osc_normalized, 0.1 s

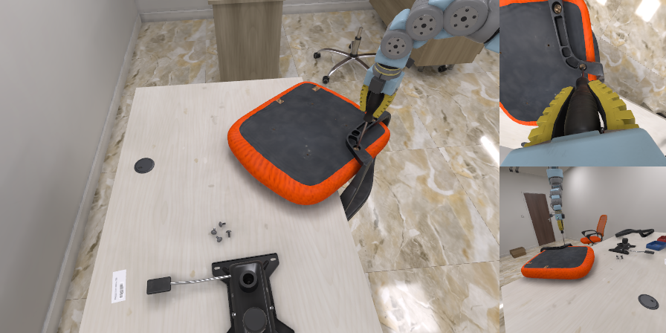R 792 -68 251, 0 0 -100, -95 32 0, 17. Base. Camera 839 695 854, 26 -57 -78, -92 -39 -2

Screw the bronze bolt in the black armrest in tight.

[0.000, 0.000, -0.006, 0.000, 0.000, 0.000, 0.91, 0.000, 0.000, 0.000]
